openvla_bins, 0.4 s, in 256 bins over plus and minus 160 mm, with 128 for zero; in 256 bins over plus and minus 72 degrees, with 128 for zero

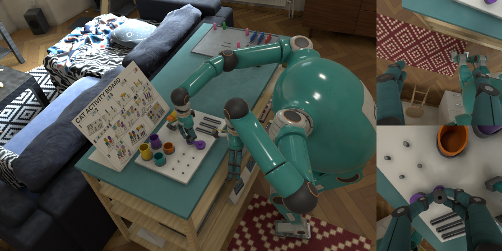R 4 50 1433, 15 68 72, -55 -54 64, 16, tips 0 -18 145, 12 16 146, -12 14 146. L 173 112 1131, 14 68 72, 29 -72 62, 126, tips 0 75 145, 12 -74 147, -12 -74 147. Base. Camera 1923, -14 -68 -72

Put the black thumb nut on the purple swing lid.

127 129 127 141 185 187 1 128 128 128 128 128 128 128 128 128 128 128 128 128 128 128 255 128 128 128 128 128 128 128 128 128 128 128 128
